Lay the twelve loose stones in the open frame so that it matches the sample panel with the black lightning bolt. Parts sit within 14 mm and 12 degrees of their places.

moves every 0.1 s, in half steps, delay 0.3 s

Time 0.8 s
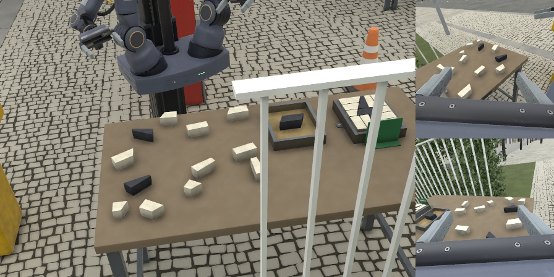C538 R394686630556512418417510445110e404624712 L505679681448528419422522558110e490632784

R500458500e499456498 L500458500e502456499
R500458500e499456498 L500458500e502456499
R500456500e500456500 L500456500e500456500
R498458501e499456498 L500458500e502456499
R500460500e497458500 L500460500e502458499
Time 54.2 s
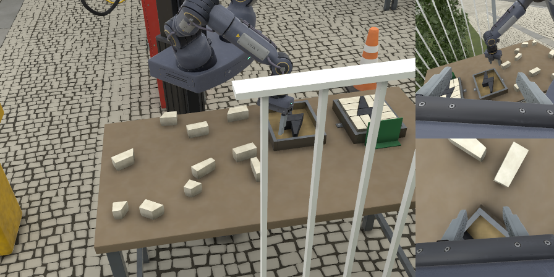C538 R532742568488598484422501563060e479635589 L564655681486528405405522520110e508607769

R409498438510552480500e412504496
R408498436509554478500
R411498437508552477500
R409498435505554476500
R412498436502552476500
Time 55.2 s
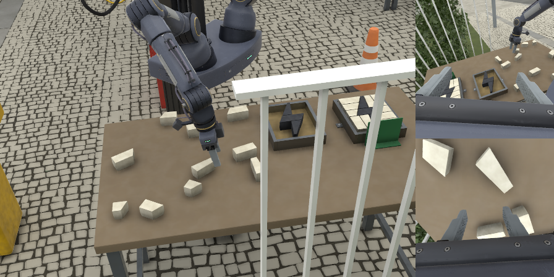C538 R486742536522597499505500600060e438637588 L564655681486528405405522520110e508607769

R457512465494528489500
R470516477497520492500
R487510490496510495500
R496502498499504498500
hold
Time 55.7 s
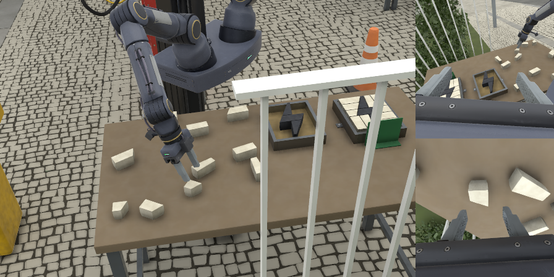C538 R467743521535592483543500590060e426642590 L563655681486528405405522520110e508607769

hold
R500498503
hold
hold
R502496503
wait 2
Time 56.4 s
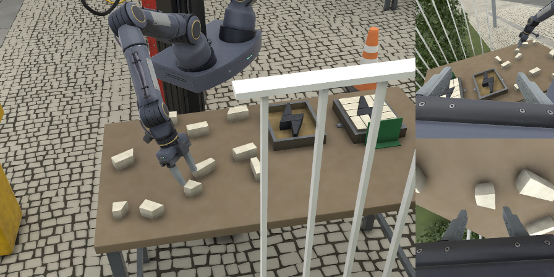C538 R465745520536592481547500588060e425644590 L563655681486528405405522520110e508607769

hold
R504514502499498498500
R507528502
R507544502
R504548502
R500540503
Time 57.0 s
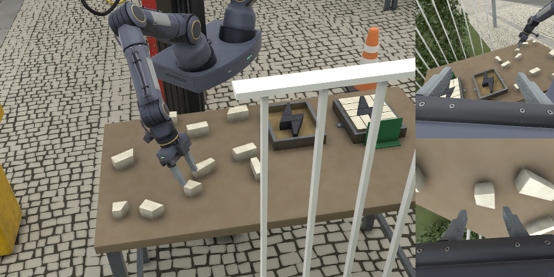C538 R466746520536591481547500588060e425644590 L563655681486528405405522520110e508607769

R500522503
R500506503
hold
hold
R498498501500500500460
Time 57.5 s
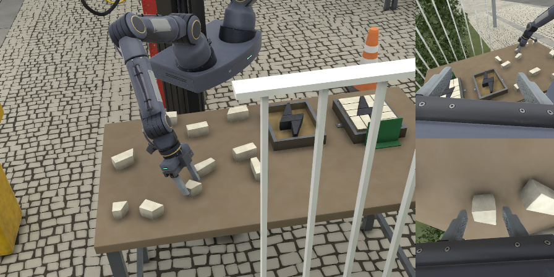C538 R467756520537591481546500589060e424651586 L563655681486528405405522520110e508607769

R498498501500500500460
R500498503500500500460
hold
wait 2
R501498502500500500460
R501498502500500500461
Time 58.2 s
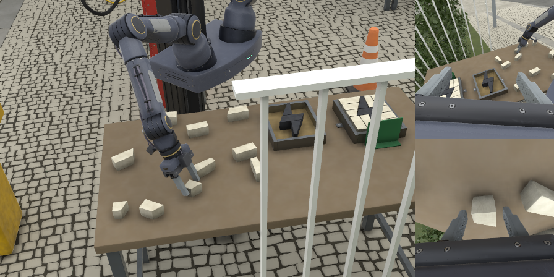C538 R467756520536591481546500589060e424651586 L563655681486528405405522520110e508607769

hold
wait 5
R500482503
R501466502500498500500
R504442505500496500500
R512432513500492500500
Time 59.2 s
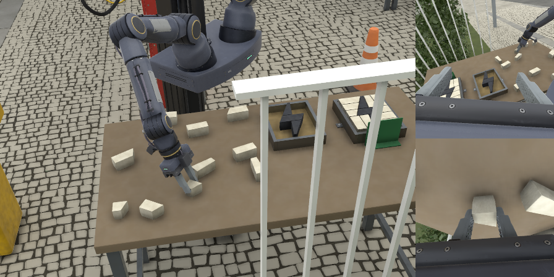C538 R467756520536591481546500589037e425651586 L563655681486528405405522520110e508607769

R533428538500488500500
R557438560500484500500e508446531
R573458578500482500500
R579478583500482500500
R583492588499482498500
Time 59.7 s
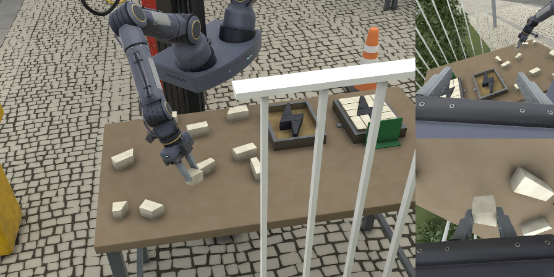C538 R470743523537591483542500591037e426642591 L563655681486528405405522520110e508607769

R580496585499482498500
R580498585500482500500
R580498585502482499500
R580498585502482499500
R582498586500482500500
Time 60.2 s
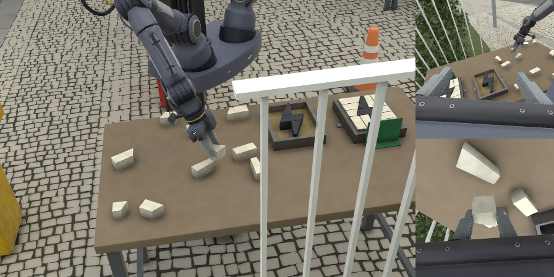C538 R490738544539591489527501596037e431631596 L564655681486528405405522520110e508607769

R580496585500482500500
R579496586500482500500
R580498587500482500500
R579498586500482500500
R579498586500482500500
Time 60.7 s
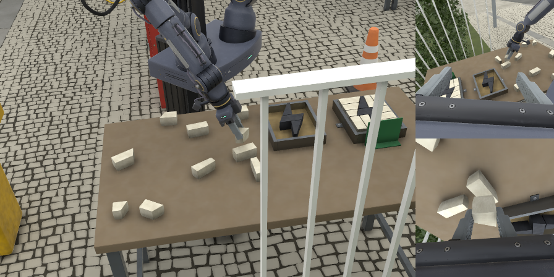C538 R510738565541591495511500599037e442626596 L564655681486528405405522520110e508607769

R577498583500484500500
R568500574500486500500
R559502563502486499500
R543504548502490499500
R528506531499494498500
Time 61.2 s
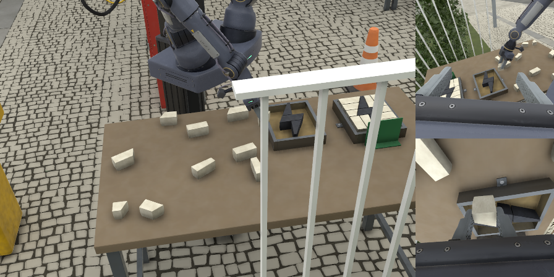C538 R531738587541591502496500600037e460623596 L564655681486528405405522520110e508607769

R512504516499496498500
hold
hold
hold
hold
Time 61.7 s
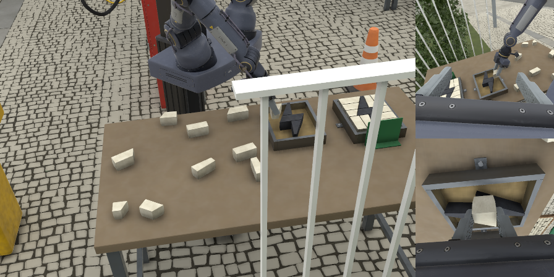C538 R541740597541591505488500599037e471623597 L564656681486528405405522520110e508607769

hold
hold
hold
R497498500
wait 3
R498512501
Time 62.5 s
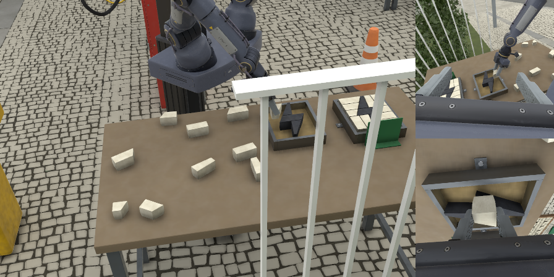C538 R541740597541591505487500599037e471623597 L564656681486528405405522520110e508607769

R498526501501500502500
R497534502
R498536501
R498534501
R498530501
R497524502
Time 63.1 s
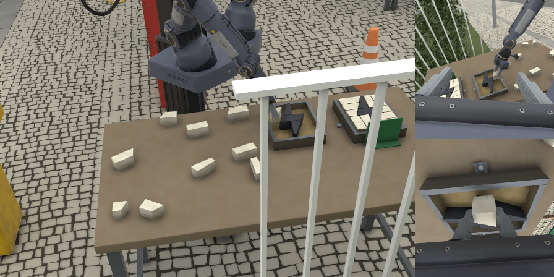C538 R541744597540591506487499599037e473626595 L564656681486528405405522520110e508607769

R498518501
R498510501
R498506501499500498511
hold
hold
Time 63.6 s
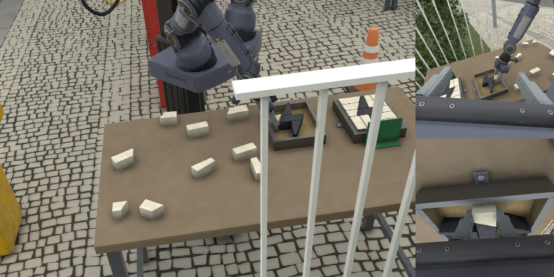C538 R541752597540591506487499599037e479630592 L564655681486528405405522520110e508607769

hold
hold
hold
R498478501
R496456498
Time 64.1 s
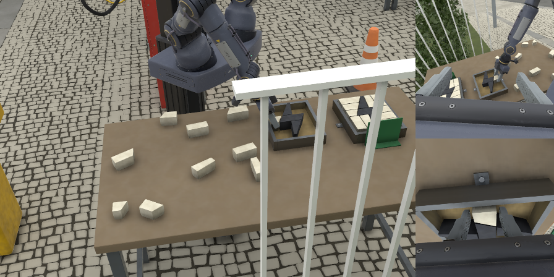C538 R541753597541591505487500599048e479631592 L564655681486528405405522520110e508607769

R484446485500496500500
R468450467501492502508
R454466445500488500500
R443482433500486500500
R438494427500484500500
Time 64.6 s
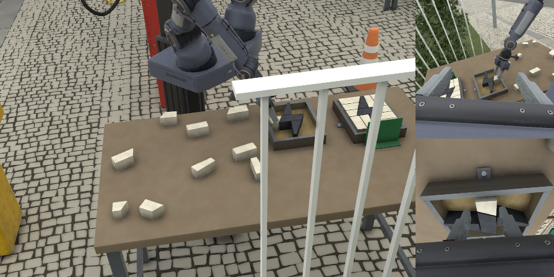C538 R539745595540591506486500599048e473627594 L564655681486528405405522520110e508607769

R437498425500484500500
R437500425500484500500
R436502428500486500500
R446506438500488500500
R457510449500490500500
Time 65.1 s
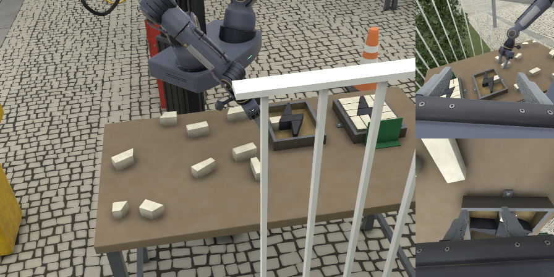C538 R524741577539591511473500596056e450633589 L564655681486528405405522520110e508607769

R468514464500492500500
R479514478500494500500
R490510490
hold
hold
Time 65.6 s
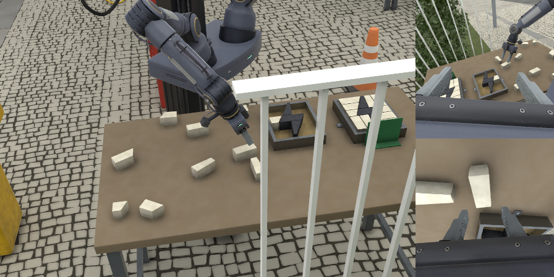C538 R513744563538591515464499593056e439640586 L564655681486528405405522520110e508607769

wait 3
R500498503
hold
R500498503
hold
hold
R500516503497500500500
R500534503497498500500
R501540504
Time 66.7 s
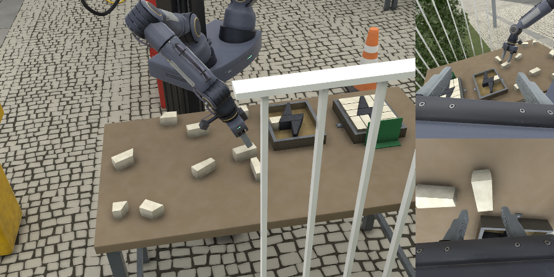C538 R512745563538591516463499593056e438642585 L564655681486528405405522520110e508607769

R500530500
R498520501
R500514503
hold
hold
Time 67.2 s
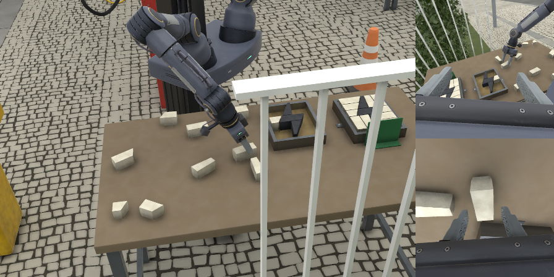C538 R512752563538591515462500593056e439646583 L564655681486528405405522520110e508607769

R498498501
R498498501500500500460
R498500501500500500460
R501498502500500500460
R501498502500500500460
R500498503500500500466
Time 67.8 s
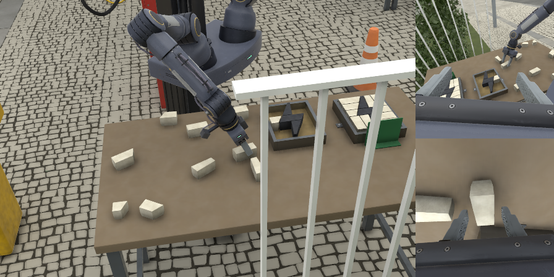C538 R512754563538591515462500593056e440647582 L564655681486528405405522520110e508607769

hold
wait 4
R498484501
R498468501500502500500
R503454500499512498500
R504450502499524498500
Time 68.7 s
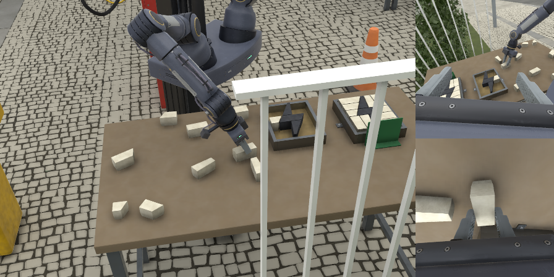C538 R512754563538591515462500593033e440647582 L564655681486528405405522520110e508607769

R510448503500540500500
R518450507500552500500
R528458514500558500500
R534466519500560500500
R540474523500562500500
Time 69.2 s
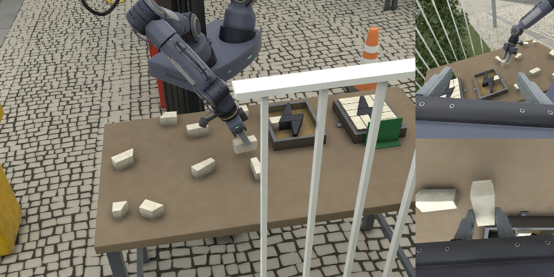C538 R513744563540591509478500598033e440638587 L564655681486528405405522520110e508607769

R539480526500560500500e585446541
R536486525500556500500e585456541
R535490524502552499500e593464545
R534494522500548497500e601468552
R534496522500550500500e611474562
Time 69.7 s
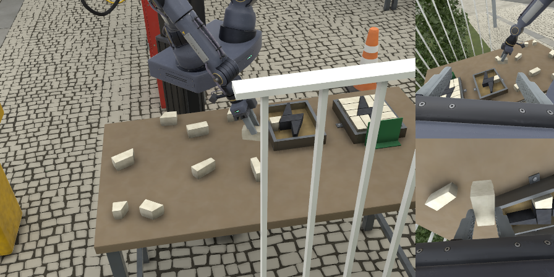C538 R522737567538591487530501595033e456622597 L564655681486528405405522520110e508607769

R532496523500550500500e614480572
R536496525500554500500e619488586
R538496527499558498500e615496594
R539496529497562500500
R538496527499560498500
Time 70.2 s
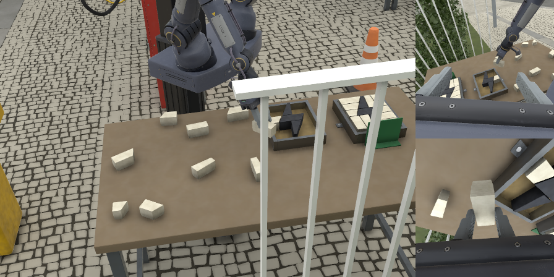C538 R530736572530591473568500573033e482614611 L564656681486528405405522520110e508607769

R534498525500552500500
R526502521500544500500
R518504517499532498500
R511506512499524498500
R505502506
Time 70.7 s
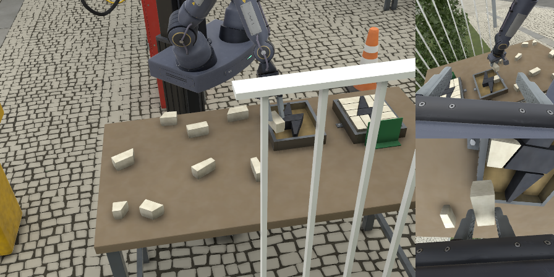C538 R540736579512591461595500531033e507616633 L564656681486528405405522520110e508607769

R500500503500504500500
hold
hold
hold
hold
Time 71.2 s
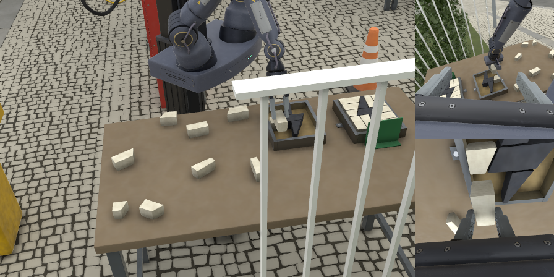C538 R543738581505591459599500513033e513619639 L564656681486528405405522520110e508607769

R497498500
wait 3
R497512500503502500500
R494526499
R494536499
R497536502502500499500
R498532501
R498528501
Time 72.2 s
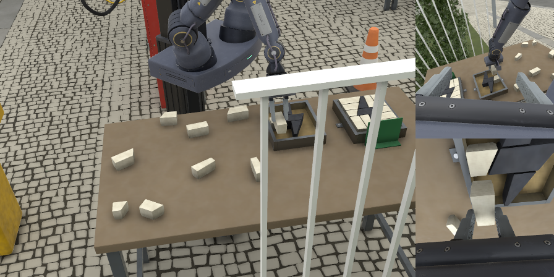C538 R543740581505592460599500512033e514621638 L564656681486528405405522520110e508607769

R498522501
R498516501
R497510500
R497506500500500500511
R498504501
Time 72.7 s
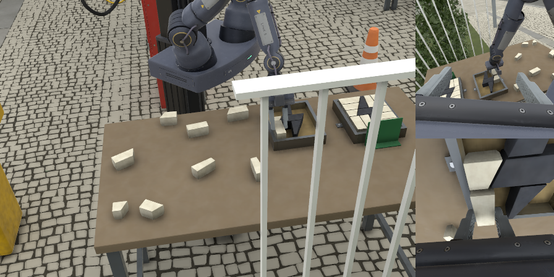C538 R543749581505592461599500512033e520626636 L564656681486528405405522520110e508607769

R498500501
hold
hold
hold
hold
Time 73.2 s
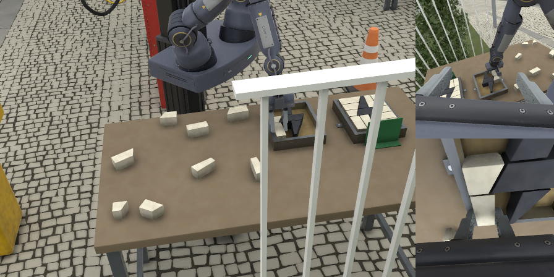C538 R543751581505592461599500512033e522628636 L564655681486528405405522520110e508607769

hold
R498482501
R493464498500502500516
R475456486499510498500
R450460470497518500500
R427474455498526501500
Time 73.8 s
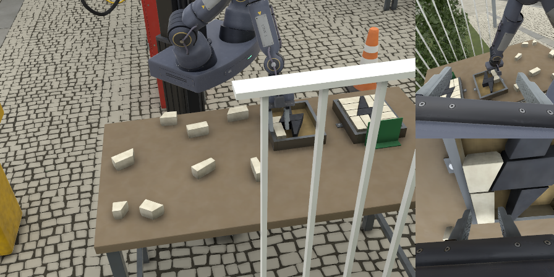C538 R543749581505592461599500512044e521627636 L564656681486528405405522520110e508607769

R409486445498530501500
R403494440498532501500
R401496441497532500500
R399498441497534500500e471500447
R400498440498532501500e468502447
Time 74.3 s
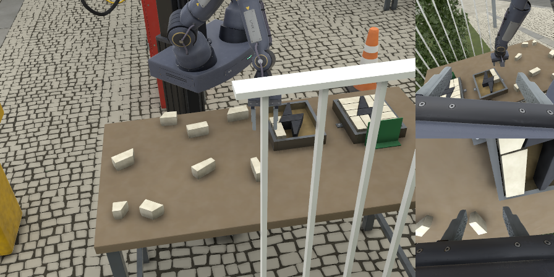C538 R527742571497591459600500492060e513621633 L564656681486528405405522520110e508607769

R403498440498532501500
R400498440498534501500
R403498443498532501500
R401498441498532501500
R403498443498532501500
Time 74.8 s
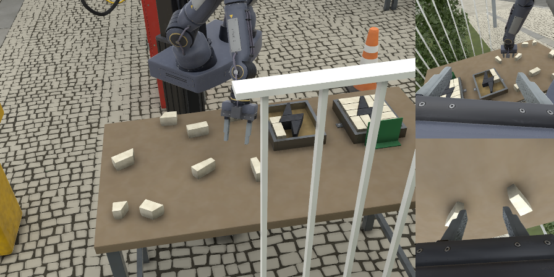C538 R502742555485591461593500464060e506622620 L564656681486528405405522520110e508607769

R404498444498532501500
R403498443498532501500
R403498443498532501500
R404498444498532501500
R404498444497532502500
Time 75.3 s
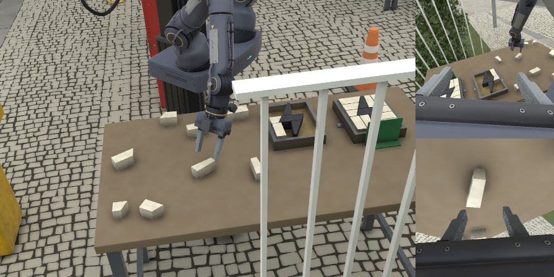C538 R477742540473590466579501439060e497625607 L564655681486528405405522520110e508607769

R401498444497534502500
R403498443498532501500
R404498444498532501500
R404498444498532501500e450544453
R405498446498532501500
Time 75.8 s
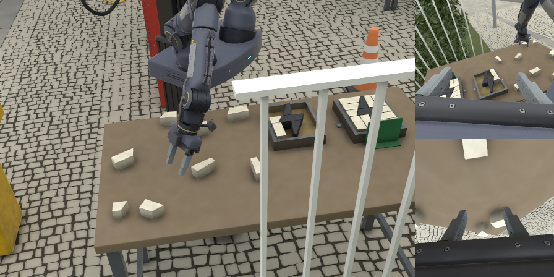C538 R452742525463589474558501418060e487632594 L564655681486528405405522520110e508607769

R405498446498532501500
R404498444500532503500
R408500446500530503500
R417504452497528502500
R430506460497524502500
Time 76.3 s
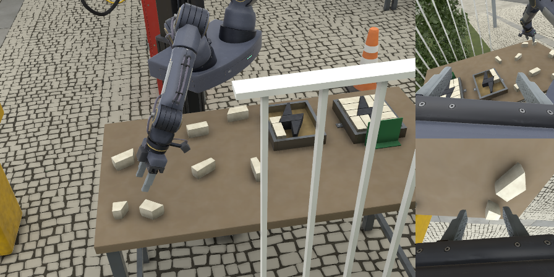C538 R427742511456589486532501405060e475644582 L564655681486528405405522520110e508607769

R452510473498518501500
R470514483498512501500
R487508492
hold
hold
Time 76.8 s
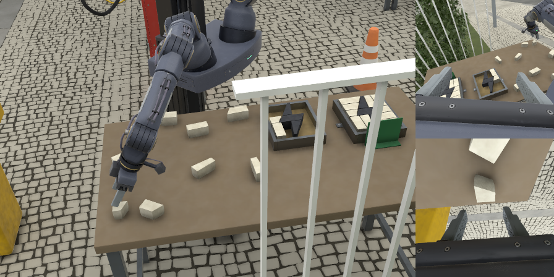C538 R410744500453588496511501401060e461664573 L563655681486528405405522520110e508607769

hold
hold
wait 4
R501514504
R502532506499500498500
R502544506
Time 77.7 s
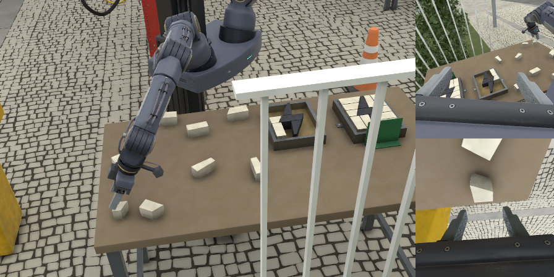C538 R409745500452588496510500400060e459668573 L563655681486528405405522520110e508607769

R500540503
R501532502
R500520503
R500506503
hold
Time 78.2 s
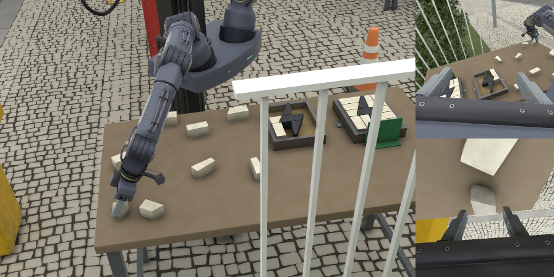C538 R409754500453588496510500400060e459672572 L563655681486528405405522520110e508607769

hold
R500498503500500500460
R500498503500500500460
R500496503500500500460
hold
R501496502498500501460
R501498502498500501463
